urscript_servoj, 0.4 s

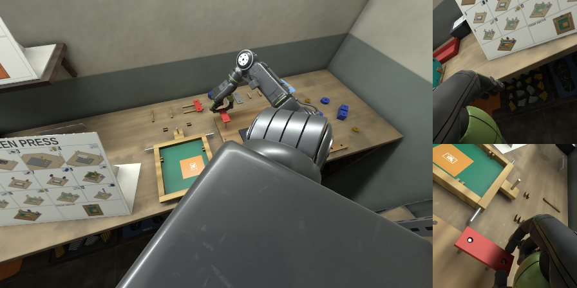R joints -16 51 37 93 87 -94 -64, 309 -494 867, -6 2 -100, 63 77 -2, 15, tips 18 25 107, 17 66 108, 7 45 63, -10 43 56, -22 42 51. L joints -15 52 36 132 74 -89 -5, 330 357 969, 0 -1 -100, -91 42 0, 96, tips 15 12 123, 21 -106 124, 4 -106 125, -13 -107 122, -28 -104 102. Torso joints 427. Base. Head -57 57. Camera 57 -59 1382, 29 -45 -84, -84 -54 0
servoj([-0.2749, 0.8858, 0.6482, 1.6271, 1.5123, -1.6466, -1.1174]) # right
rq_move(216) # right
set_thumb([0.018, 0.025, 0.107]) # right
set_index([0.017, 0.066, 0.108]) # right
set_middle([0.007, 0.045, 0.063]) # right
set_ring([-0.010, 0.043, 0.056]) # right
set_little([-0.022, 0.042, 0.051]) # right
servoj([-0.2664, 0.9053, 0.6330, 2.3123, 1.2916, -1.5452, -0.0828]) # left
rq_move(0) # left
set_thumb([0.015, 0.012, 0.123]) # left
set_index([0.021, -0.106, 0.124]) # left
set_middle([0.004, -0.106, 0.125]) # left
set_ring([-0.013, -0.107, 0.122]) # left
set_little([-0.028, -0.104, 0.102]) # left
set_torso([0.427])
set_base([0.000, 0.000, 0.0000])
set_head([-0.9987, 1.0011])

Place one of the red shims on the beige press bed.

servoj([-0.2736, 0.8750, 0.6326, 1.6110, 1.5014, -1.6306, -1.1382]) # right
rq_move(255) # right
set_thumb([0.018, 0.037, 0.102]) # right
set_index([0.020, 0.053, 0.102]) # right
set_ring([-0.010, 0.042, 0.056]) # right
set_little([-0.022, 0.042, 0.050]) # right
set_base([0.000, 0.000, 0.0001])
set_head([-0.9986, 0.9992])
